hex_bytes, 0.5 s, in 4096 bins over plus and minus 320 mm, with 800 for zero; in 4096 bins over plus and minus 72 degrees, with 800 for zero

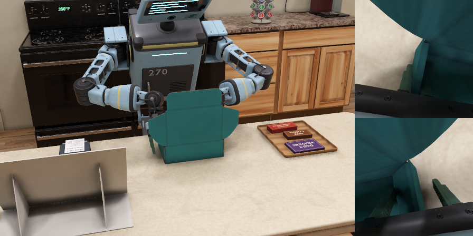R -72 775 1441, 17 90 -40, -97 10 -20, 78. L 158 796 1488, 9 91 -41, -98 0 -21, 10. Base. Camera 1559, -1 40 91, 100 3 0

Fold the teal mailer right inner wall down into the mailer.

7F38138267AA7FD7D549F80D7FC7EC8047F67FCEBF800800800
